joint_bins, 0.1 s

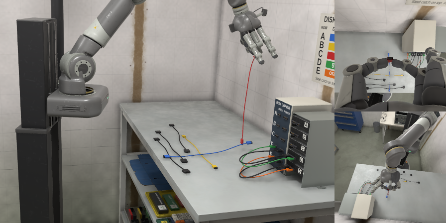R joints -32 33 -54 71 19 79 31, 768 21 420, 41 12 -90, 27 -96 0, 7, tips 0 -17 158, 30 100 175, 0 13 160, -30 108 170. Torso joints 773. Base. Camera 432 -1663 613, 0 97 -26, 100 1 5

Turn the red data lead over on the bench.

130 127 127 123 125 132 129 0 128 128 128 128 128 128 128 128 128 128 128 128 128 128 128 128
